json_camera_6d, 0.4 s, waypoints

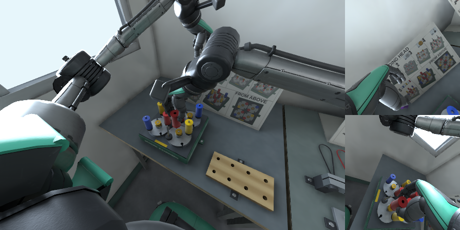R 10 0 369, 9 71 70, -62 -51 59, 23, tips 14 28 124, 24 66 125, 6 65 125, -10 43 56, -22 42 51. L 119 -226 461, 8 70 71, -72 53 -44, 38, tips 15 -20 124, 23 -73 125, 6 -73 125, -10 -41 66, -21 -39 60. Base. Head 31 38. Camera 468, -8 -69 -71
{"right": {"position": [0.010, 0.000, 0.369], "rotation": [-0.776, 0.490, -0.397, -0.625, -0.512, 0.589], "gripper": 0.023, "thumb": [0.014, 0.028, 0.124], "index": [0.024, 0.066, 0.125], "middle": [0.006, 0.065, 0.125], "ring": [-0.010, 0.043, 0.056], "little": [-0.022, 0.042, 0.051]}, "left": {"position": [0.119, -0.226, 0.461], "rotation": [0.689, 0.477, -0.545, -0.720, 0.533, -0.445], "gripper": 0.038, "thumb": [0.015, -0.020, 0.124], "index": [0.023, -0.073, 0.125], "middle": [0.006, -0.073, 0.125], "ring": [-0.010, -0.041, 0.066], "little": [-0.021, -0.039, 0.060]}, "base": [0.000, 0.000, 0.000], "head": [0.541, 0.664]}

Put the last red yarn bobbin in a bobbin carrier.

{"right": {"position": [-0.022, 0.001, 0.380], "rotation": [-0.754, 0.507, -0.418, -0.652, -0.503, 0.567], "gripper": 0.008, "thumb": [0.016, 0.040, 0.121], "index": [0.022, 0.058, 0.124], "middle": [0.006, 0.062, 0.124], "ring": [-0.010, 0.043, 0.056], "little": [-0.021, 0.041, 0.051]}, "left": {"position": [0.119, -0.225, 0.461], "rotation": [0.694, 0.477, -0.540, -0.716, 0.535, -0.448], "gripper": 0.038, "thumb": [0.015, -0.020, 0.124], "index": [0.024, -0.073, 0.125], "middle": [0.006, -0.072, 0.125], "ring": [-0.010, -0.041, 0.065], "little": [-0.021, -0.040, 0.058]}, "base": [0.000, 0.000, -0.001], "head": [0.541, 0.664]}
